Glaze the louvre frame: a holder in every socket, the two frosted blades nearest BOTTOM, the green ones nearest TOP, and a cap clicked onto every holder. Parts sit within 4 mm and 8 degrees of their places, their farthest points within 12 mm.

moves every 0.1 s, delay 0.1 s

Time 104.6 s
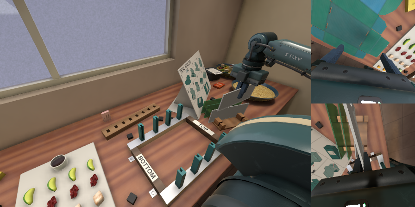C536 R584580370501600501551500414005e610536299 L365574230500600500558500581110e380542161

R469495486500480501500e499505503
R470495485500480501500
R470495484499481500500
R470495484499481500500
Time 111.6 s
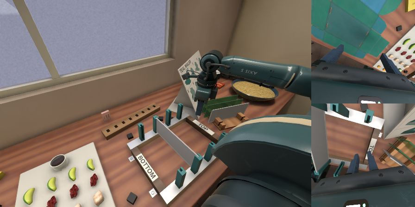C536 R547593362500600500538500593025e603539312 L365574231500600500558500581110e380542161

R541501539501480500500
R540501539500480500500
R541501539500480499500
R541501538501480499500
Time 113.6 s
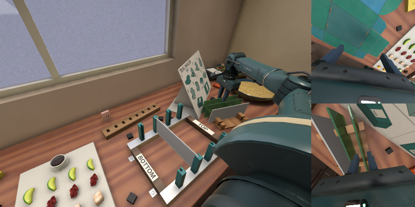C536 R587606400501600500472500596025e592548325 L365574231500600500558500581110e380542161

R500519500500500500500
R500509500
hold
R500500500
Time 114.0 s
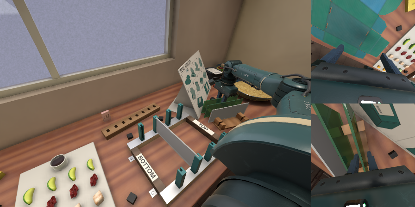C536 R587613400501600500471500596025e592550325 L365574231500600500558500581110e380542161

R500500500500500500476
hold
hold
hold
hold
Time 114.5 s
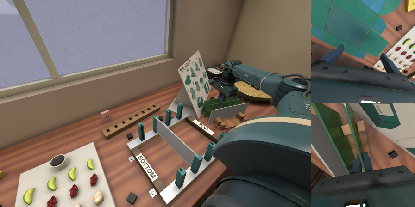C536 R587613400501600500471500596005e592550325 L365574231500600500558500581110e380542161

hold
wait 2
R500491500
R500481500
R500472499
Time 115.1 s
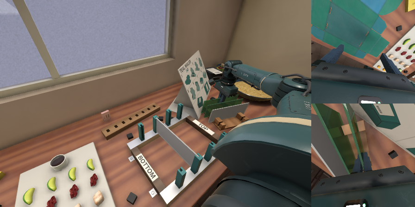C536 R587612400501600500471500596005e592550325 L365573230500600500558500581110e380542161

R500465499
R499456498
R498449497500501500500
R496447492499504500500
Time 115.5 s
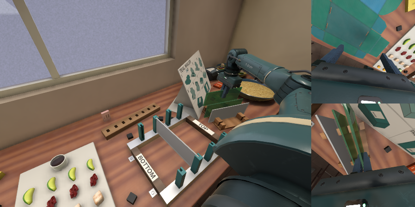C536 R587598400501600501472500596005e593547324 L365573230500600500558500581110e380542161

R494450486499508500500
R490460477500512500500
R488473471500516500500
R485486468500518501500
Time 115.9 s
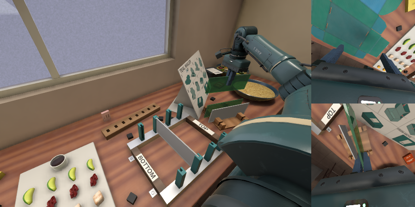C536 R585577394501600501483500598005e595544322 L365574230500600500558500581110e380542161

R483495468500519501500
R480500469499519500500
R477500471499519500500
R474500473499520501500
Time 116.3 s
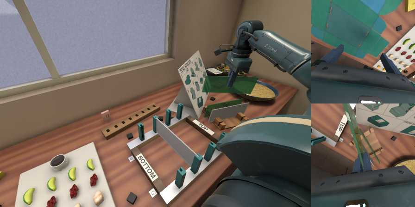C536 R576573380502600501513499599005e604540311 L365573231500600500558500581110e380542161

R473499475500520501500
R472499477500519501500
R472499478500519501500
R471499479499520500500
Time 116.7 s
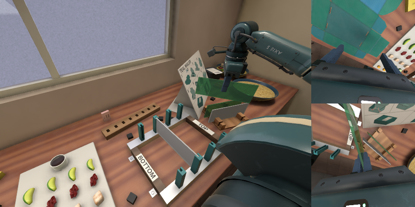C536 R567573370501600501538498593005e605539308 L365573231500600500558500581110e380542161

R470498479499520500500
R470498479500519500500
R470499479500519500500
R471500480500519500500
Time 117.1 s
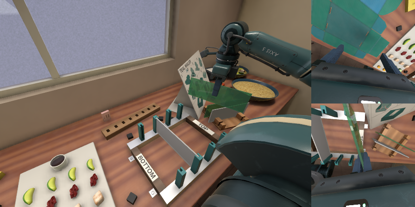C536 R553572360501600502565498576005e604539310 L365573231500600500558500581110e380542161

R473502482500517500500
R481506488500512501500
R490509494500507501500
R497507497
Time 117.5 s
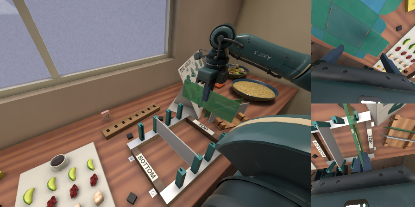C536 R543574354501600502579498561005e603540312 L365574230500600500558500581110e380542161

R500504499
R500502500
hold
hold
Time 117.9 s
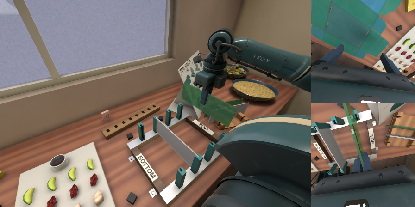C536 R543576353500600502580499559005e603540311 L365574231500600500558500581110e380542161

hold
R500508500
R500516500499500500500
R500520500
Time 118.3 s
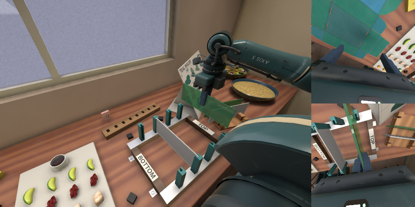C536 R542579353500600501580499559005e604540311 L365574231500600500558500581110e380542161

R500518501
R500517500
R500516500e502503499
R500522500
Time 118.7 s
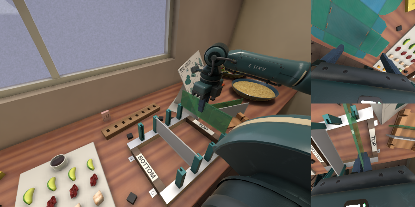C536 R542587354500600501580500560005e604539310 L365574230500600500558500581110e380542161

R500527500
R500531499
R500529499
R500524500
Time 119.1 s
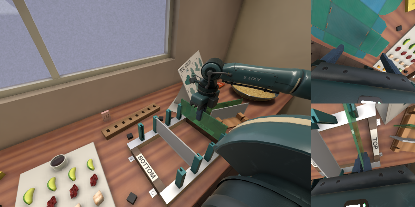C536 R542599353500600501580500560005e604540310 L365574230500600500558500581110e380542161

R500518500
R501514500
R500511500
R500508500
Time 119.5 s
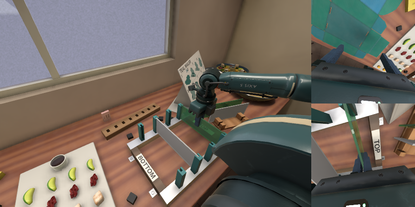C536 R542607354500600501580500560005e604540311 L365574231500600500558500581110e380542161

R500506500
R500504500500500500500
R500502500
R500501500
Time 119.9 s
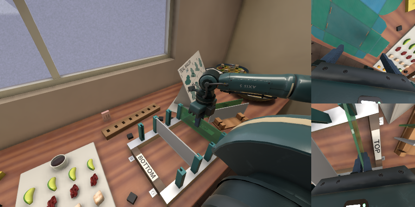C536 R542607354500600501580499560005e604540311 L365574231500600500558500581110e380542161

hold
hold
R500502500500500500520
hold
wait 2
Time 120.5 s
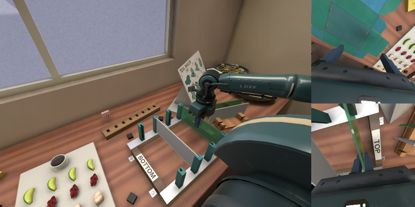C536 R542607353500600501580499560019e604540311 L365574230500600500558500581110e380542161

hold
hold
hold
hold
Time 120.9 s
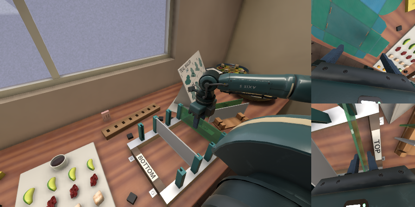C536 R542607353500600501580499560025e604540311 L365574231500600500558500581110e380542161

hold
R500499500
R500494500
R500486500
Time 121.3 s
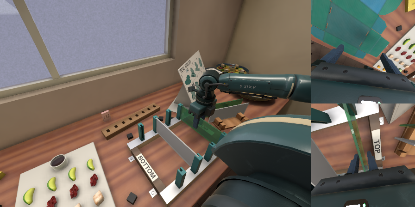C536 R542607353500600501580499560025e604540311 L365574231500600500558500581110e380542161

R499476500
R499467500
R504469503500497500500
R513479509500491500500
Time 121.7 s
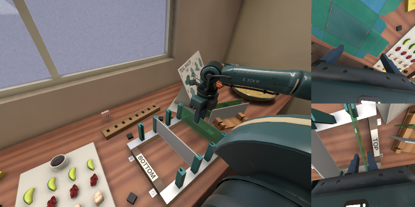C536 R542596354500600501580499560025e605539310 L365574231500600500558500581110e380542161

R523490518499483500500
R532496527499475500500
R539499531500471500500
R542499533501468500500
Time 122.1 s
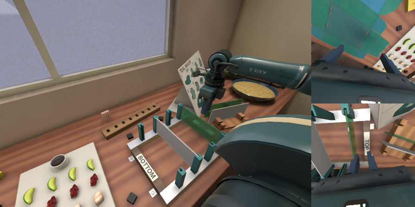C536 R551592361500600500564500576025e606538308 L365574231500600500558500581110e380542161

R543499534500467500500
R543499535500466500500
R542500535501467500500
R542501535501467500500
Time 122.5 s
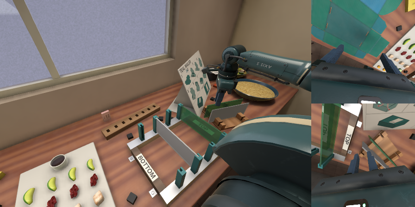C536 R569591375500600500523500597025e605538308 L365574230500600500558500581110e380542161

R539504532501470499500
R532509527501475499500
R522513518500482499500
R511515509500490499500
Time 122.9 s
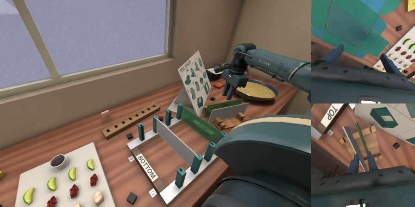C536 R586593388501600500481500598025e602541314 L365574230500600500558500581110e380542161

R503512504
R500507501
R500504500
hold
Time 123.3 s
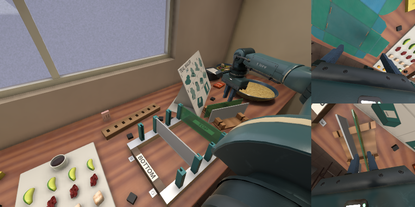C536 R589598391501600500472500596025e600543316 L365574230500600500558500581110e380542161

hold
hold
R500508500
R500517499501500501500
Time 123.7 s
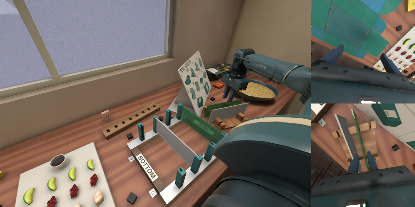C536 R589599391501600500472500596025e600543316 L365574231500600500558500581110e380542161

R500526500
R501530500500500500500
R499527500
R500519500
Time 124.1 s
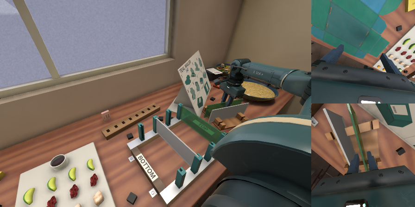C536 R589610390501600500472500596025e600543316 L365574231500600500558500581110e380542161

R500510500
hold
hold
R500499500500500500476
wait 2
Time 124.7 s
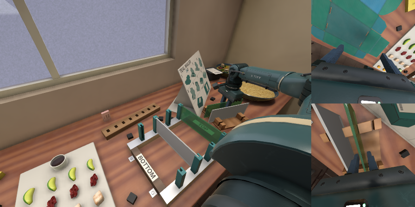C536 R589614390501600500472500596025e600544317 L365574231500600500558500581110e380542161

hold
hold
hold
hold
hold
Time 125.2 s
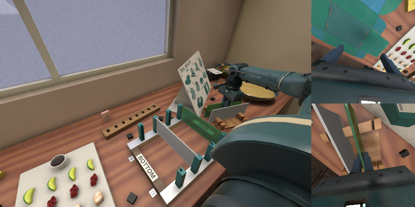C536 R589614390501600500472500596005e600544317 L365574231500600500558500581110e380542161

hold
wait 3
R500492500
R500483500
R500473500
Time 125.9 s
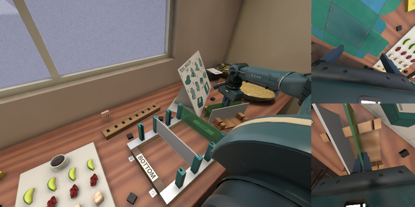C536 R589613390501600500472500596005e600544316 L365574230500600500558500581110e380542161

R499466499
R498458498500501500500
R495452496500503500500
R488450490500507500500
